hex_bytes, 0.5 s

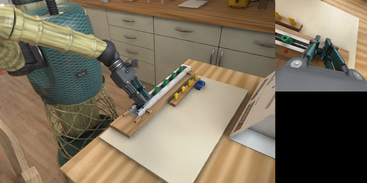R -22 492 627, 56 74 -37, -56 0 -83, 17. Base. Camera 587, -5 59 81, 100 8 0

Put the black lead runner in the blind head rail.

81A64D81A800800800EF8800800800
